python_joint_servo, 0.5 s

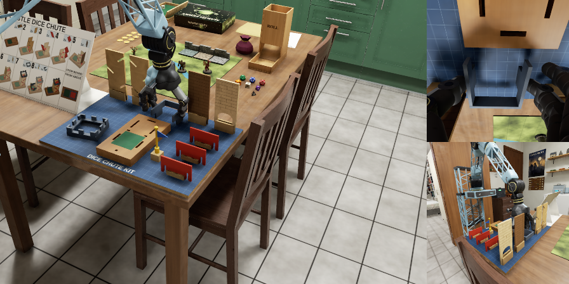R joints 31 54 17 92 -23 28 -84, 790 -238 67, 17 -1 -99, 12 99 2, 88, tips 0 -58 176, 30 75 178, 0 53 181, -30 75 178. Torso joints 540. Base. Camera -424 -832 855, 78 27 -57, 35 -93 5
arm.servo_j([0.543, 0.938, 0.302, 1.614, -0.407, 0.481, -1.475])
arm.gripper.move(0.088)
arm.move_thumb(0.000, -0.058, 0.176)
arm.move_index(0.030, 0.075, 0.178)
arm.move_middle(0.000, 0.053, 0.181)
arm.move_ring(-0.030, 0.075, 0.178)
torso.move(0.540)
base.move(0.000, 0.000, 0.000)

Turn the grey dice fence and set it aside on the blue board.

arm.servo_j([0.556, 0.896, 0.320, 1.624, -0.397, 0.515, -1.483])
arm.gripper.move(0.073)
arm.move_thumb(0.000, -0.039, 0.175)
arm.move_middle(0.000, 0.034, 0.179)
